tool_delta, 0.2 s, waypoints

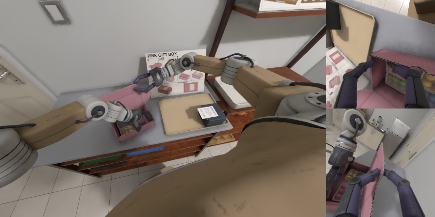R -139 365 421, -90 26 -36, -44 -44 78, 0, tips 0 -7 145, 0 6 146. L -90 527 326, 46 82 33, -67 57 -48, 30, tips 0 23 146, 0 -23 147. Base. Head -32 52. Camera 600, 0 79 62, 100 0 0

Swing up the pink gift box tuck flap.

R501479499493505470500t500518489i500471483 L500500500500500500501t500500500i500500500 E500500
